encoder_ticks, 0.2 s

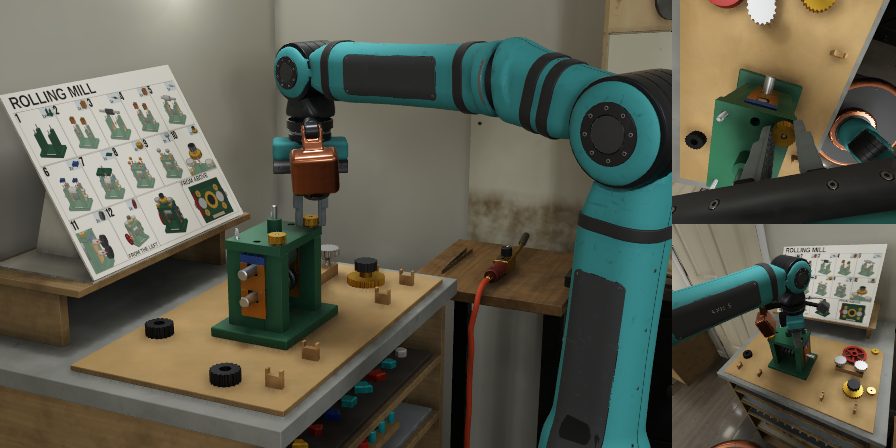R joints 28 -10 104 0 87 -141, 492 -231 172, 0 0 -100, -92 -39 0, 23. Camera -54 1172 576, 33 -91 -27, -94 -34 0
2370,1929,3228,2049,3034,442,23

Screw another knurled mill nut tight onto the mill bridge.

2369,1929,3228,2049,3034,823,0
